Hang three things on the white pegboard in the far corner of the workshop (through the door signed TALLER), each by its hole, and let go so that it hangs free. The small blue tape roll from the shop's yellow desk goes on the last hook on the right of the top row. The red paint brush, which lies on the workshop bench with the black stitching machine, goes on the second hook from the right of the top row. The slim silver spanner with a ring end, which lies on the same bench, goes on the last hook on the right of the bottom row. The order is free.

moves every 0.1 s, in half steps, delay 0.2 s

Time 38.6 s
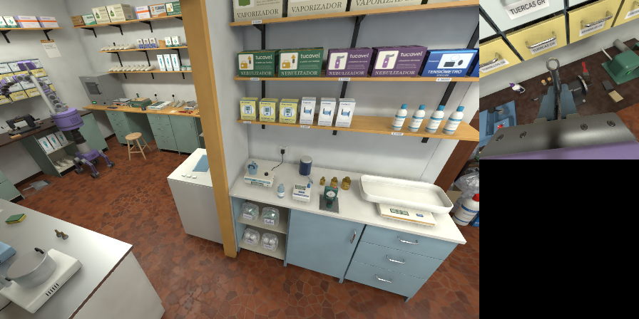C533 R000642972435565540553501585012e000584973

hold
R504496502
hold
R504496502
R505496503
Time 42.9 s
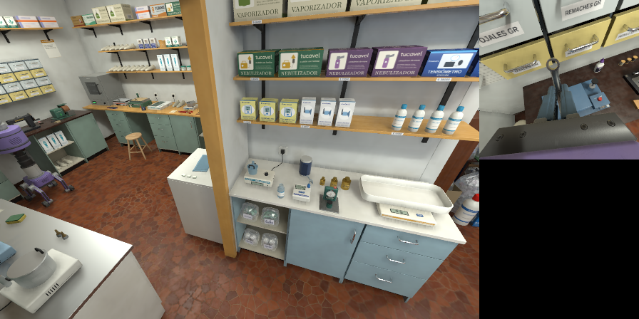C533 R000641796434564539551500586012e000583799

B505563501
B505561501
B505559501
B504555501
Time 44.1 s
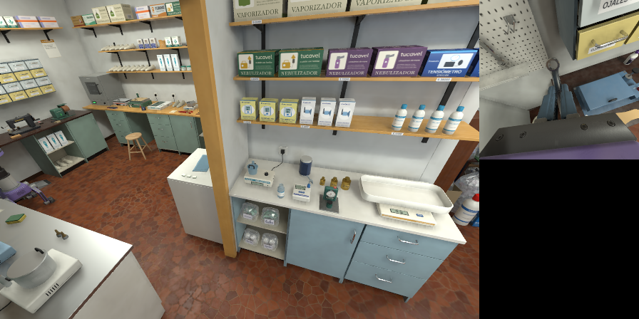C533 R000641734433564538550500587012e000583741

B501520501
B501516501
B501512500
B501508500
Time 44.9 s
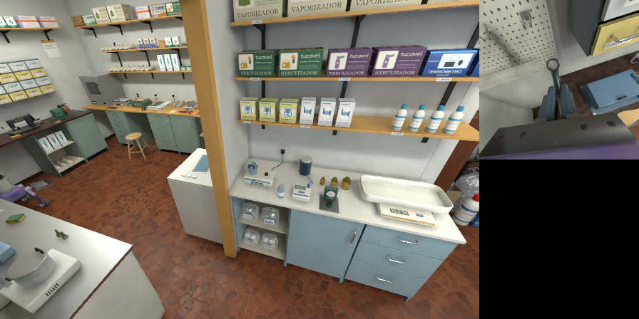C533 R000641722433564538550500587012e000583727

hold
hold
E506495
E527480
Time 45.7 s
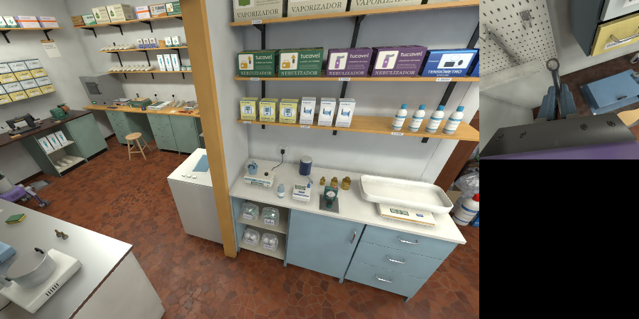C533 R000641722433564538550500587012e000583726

E631401
E616412
E587434
E551461
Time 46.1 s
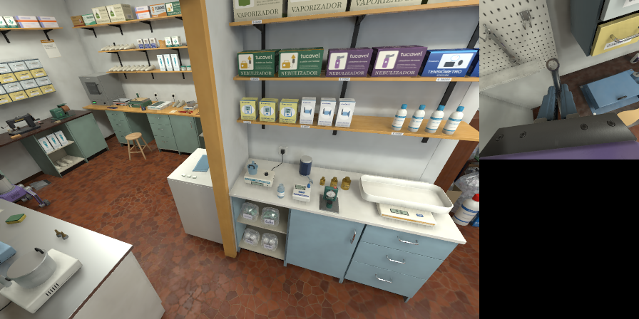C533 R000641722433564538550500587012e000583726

hold
hold
hold
hold
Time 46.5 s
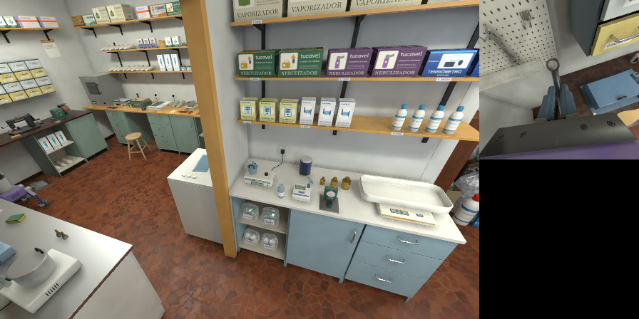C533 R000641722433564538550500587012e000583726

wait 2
R479496508
R451496513
R425498515
R413494517
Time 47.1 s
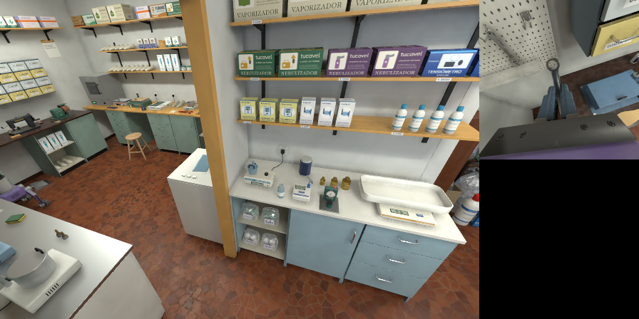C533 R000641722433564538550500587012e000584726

R409494519
R405494519498498502500
R405494519
R409496519
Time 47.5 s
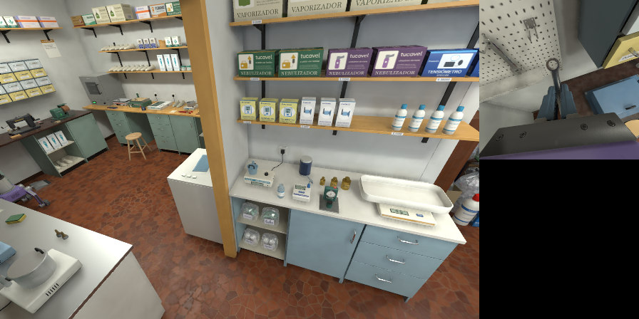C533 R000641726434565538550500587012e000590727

R417500518
R427502517
R453506515
R479506508
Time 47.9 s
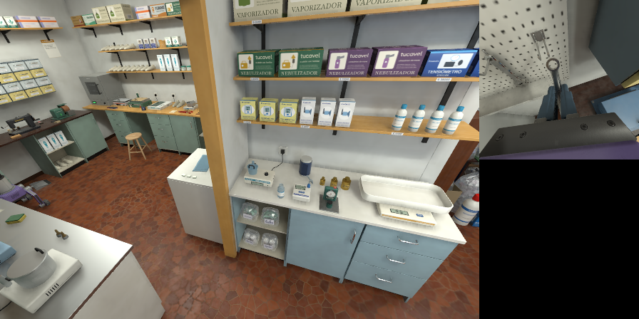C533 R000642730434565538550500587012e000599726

R494502505
R498500502
R500500502
hold
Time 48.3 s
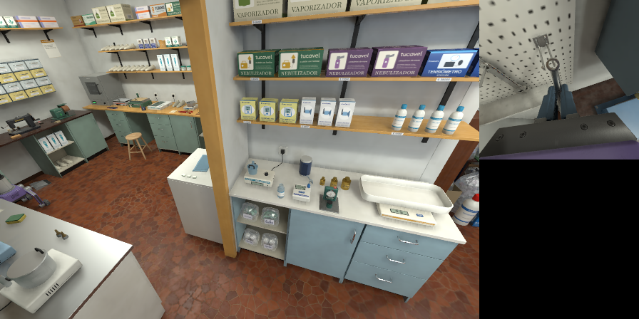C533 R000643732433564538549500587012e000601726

hold
R504494502
hold
hold
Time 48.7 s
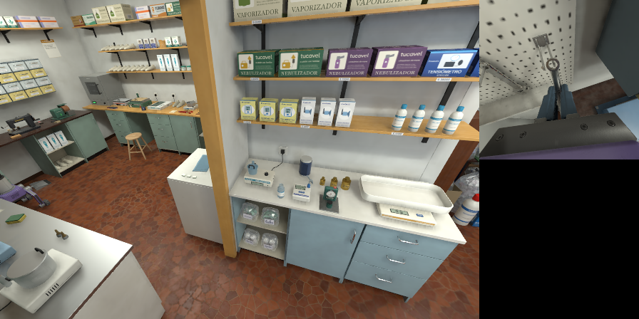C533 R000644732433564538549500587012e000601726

R502500504
R499502506500502502500
R495506509500502504500
R495510507502500504500
R493512507502500504500
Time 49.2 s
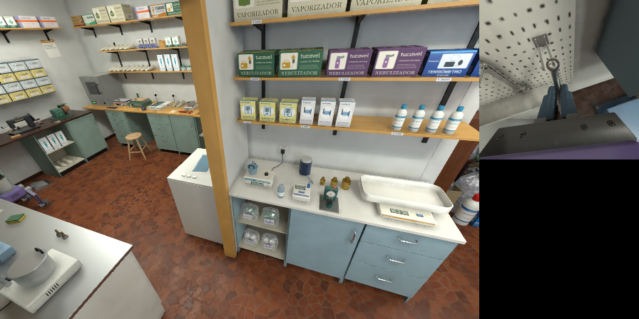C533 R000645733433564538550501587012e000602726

R493510507503500506500
R491510507505500510500
R493510509507500513500
R493510509508500515500
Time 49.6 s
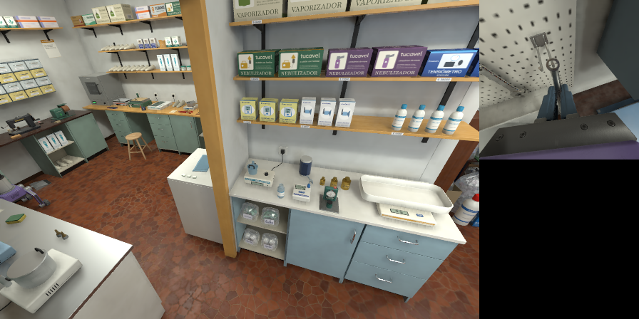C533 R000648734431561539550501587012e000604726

R493506507508498517500
R493510509510500517500
R491508509510500517500
R489506509510500517500
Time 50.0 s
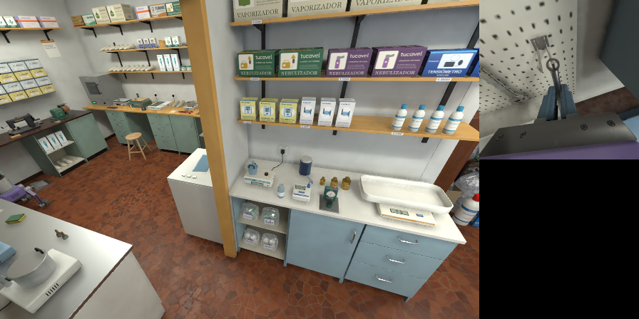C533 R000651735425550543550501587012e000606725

R489502511510500517500
R487498509510500519500
R485498510512500521500
R483500512512500519500
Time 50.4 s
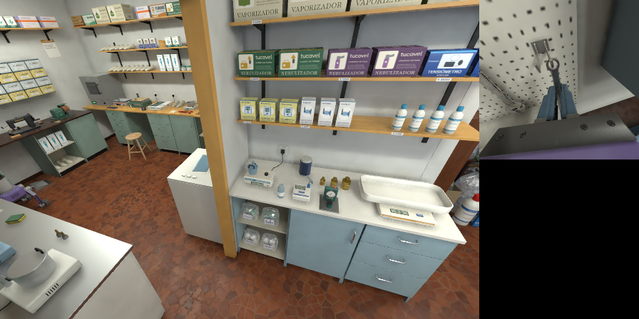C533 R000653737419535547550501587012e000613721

R483498512510500519500
R481496512510500519500
R479498512510500517500
R481500512507500513500
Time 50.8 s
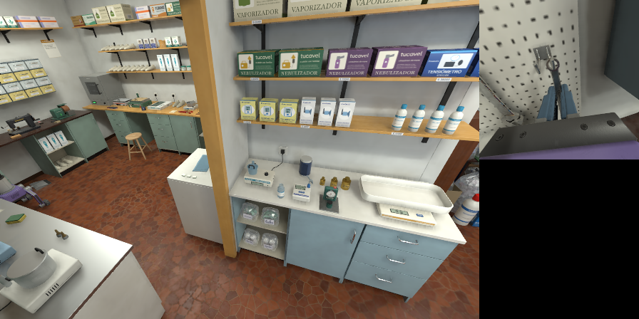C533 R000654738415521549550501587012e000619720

R485498510505500510500
R494494505503500506500
R502494502e492500497
hold
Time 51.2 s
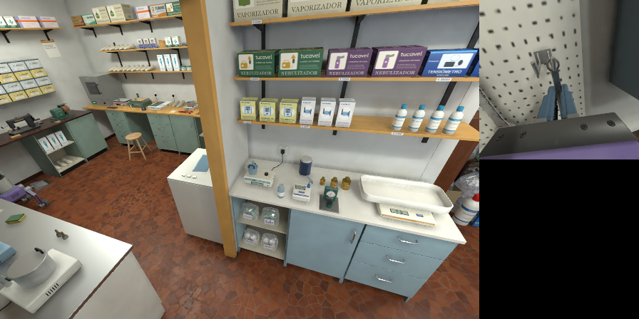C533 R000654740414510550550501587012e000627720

hold
hold
R504496502500500500524
hold
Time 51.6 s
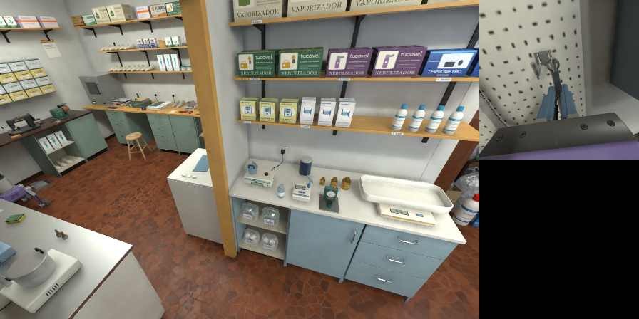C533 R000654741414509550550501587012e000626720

hold
hold
hold
hold
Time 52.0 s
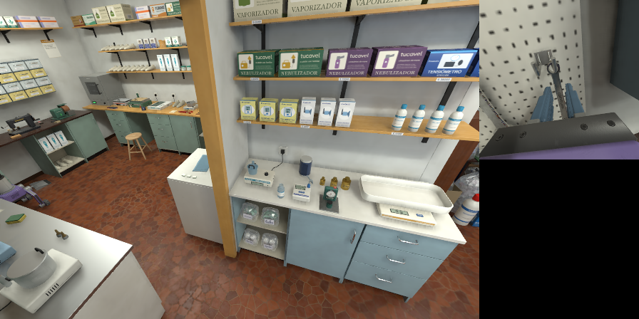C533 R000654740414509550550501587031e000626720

R506496501
R516496498
R529496493
R551496483
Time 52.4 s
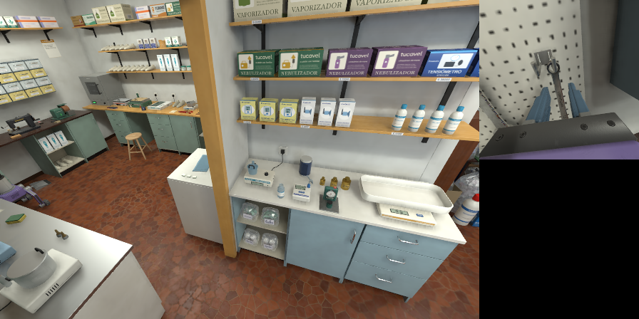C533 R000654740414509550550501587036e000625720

R568498479
R580498480
R588500491500504496500
R584508518499510488500
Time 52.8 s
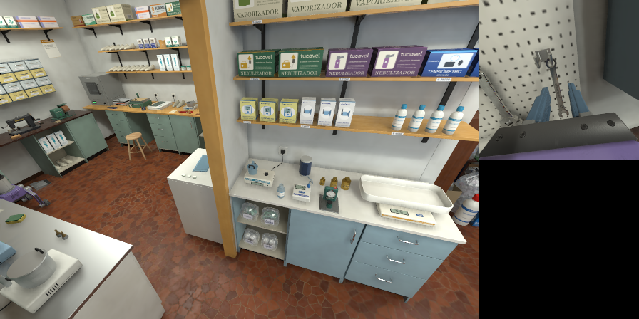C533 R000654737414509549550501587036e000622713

R579516545496514482540
R580524562496516478540
R583522568496516478540
R583518566496514480538
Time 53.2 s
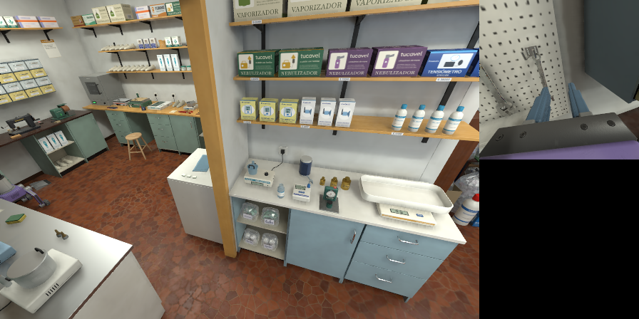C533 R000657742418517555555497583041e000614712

R574516563496514480500
R570514561496514480500
R566512560496512482500e516468541
R562508560496510484500e514470543
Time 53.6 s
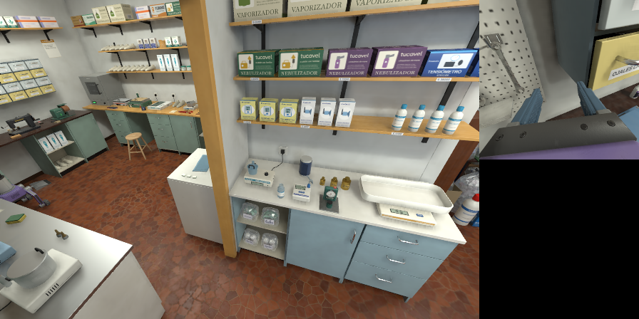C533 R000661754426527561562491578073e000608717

R558504561497510486500e514472543
R556500563499510486500e514474545
R554498563499510486500e515474549
R555494567499510486500
